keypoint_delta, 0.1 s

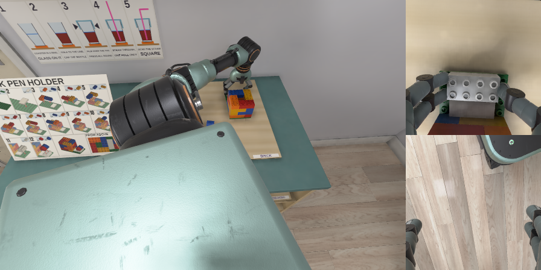R 297 846 -317, 0 100 0, 2 0 100, 126, tips 0 -75 146, 12 74 147, -12 74 147. L 156 617 678, -3 99 14, 100 2 7, 57, tips 0 37 145, 12 -37 146, -12 -37 146. Base. Head 71 55. Camera 1454, 0 82 57, 100 0 0

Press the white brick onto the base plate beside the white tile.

R500499502501500499501501499i500500500m500500500 L500516500483500497512499499t500466489i500529493m500529493 B500500500
